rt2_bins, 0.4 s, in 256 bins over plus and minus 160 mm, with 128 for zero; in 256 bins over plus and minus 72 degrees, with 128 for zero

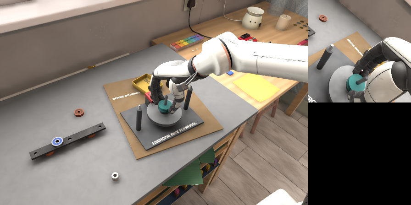R 567 142 90, 0 0 -100, 98 21 0, 38, tips 21 34 177, 34 93 178, 8 93 178, -14 61 79, -31 60 72. Base. Camera 125 488 641, 59 -40 -70, -50 -86 7

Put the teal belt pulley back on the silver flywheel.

0 129 128 131 128 128 129 176 127 111 131 129 137 130 128 137 130 128 128 128 128 128 128 128 128 128
